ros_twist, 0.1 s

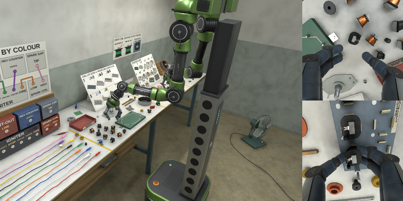R 443 -468 34, -4 0 -100, -100 0 4, 18, tips 0 -18 144, 12 17 146, -12 17 146. L 441 352 87, 0 -1 -100, 58 81 -1, 37, tips 0 27 145, 12 -27 147, -12 -27 147. Base. Camera -418 1414 914, 43 -79 -45, -85 -51 9

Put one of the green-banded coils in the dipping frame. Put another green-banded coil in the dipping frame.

right_twist: {linear: {x: 0.000, y: 0.000, z: 0.000}, angular: {x: 0.00, y: 0.00, z: 0.00}}
right_gripper: {position: 0.025}
right_thumb: {thumb_x: 0.000, thumb_y: 0.000, thumb_z: 0.000}
right_index: {index_x: 0.000, index_y: 0.012, index_z: -0.001}
right_middle: {middle_x: 0.000, middle_y: 0.015, middle_z: 0.000}
left_twist: {linear: {x: -0.005, y: 0.005, z: 0.006}, angular: {x: -0.04, y: 0.01, z: 1.85}}
left_gripper: {position: 0.037}
left_thumb: {thumb_x: 0.000, thumb_y: 0.000, thumb_z: 0.000}
left_index: {index_x: 0.000, index_y: 0.000, index_z: 0.000}
left_middle: {middle_x: 0.000, middle_y: 0.000, middle_z: 0.000}
cmd_vel: {linear: {x: 0.000, y: 0.000}, angular: {z: 0.00}}
